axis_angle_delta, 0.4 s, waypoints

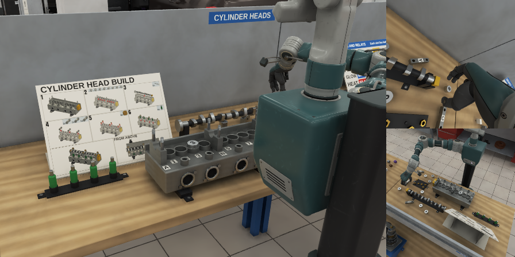R 619 -409 168, -4 -22 -98, 97 -25 1, 46, tips 15 16 124, 24 77 126, 6 77 126, -10 40 66, -21 39 59. Base. Camera -462 587 640, 79 -44 -42, -48 -88 3

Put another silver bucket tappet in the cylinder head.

position: 4.2 -11.3 -2.4; rotation: 0.36 -0.07 -0.93 8.1; gripper: 4.7; thumb: 0.0 -0.1 0.0; index: 0.0 0.0 0.0; middle: 0.0 0.0 0.0; ring: 0.0 0.0 -0.1; little: 0.0 0.0 0.0
base: 0.0 0.0 0.0
